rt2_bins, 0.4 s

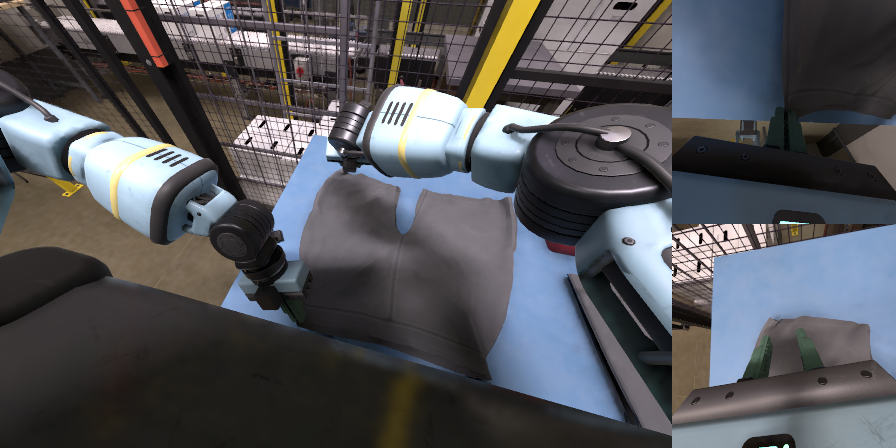R 671 101 98, 58 9 -81, 14 -99 -2, 35. L 274 119 39, -27 -36 -89, 17 -93 33, 3. Base. Head 14 54. Camera 185 18 497, 56 14 -81, 25 -97 0

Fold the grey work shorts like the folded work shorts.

0 135 140 122 129 109 136 174 128 131 129 91 126 136 244 128 128 128 128 128
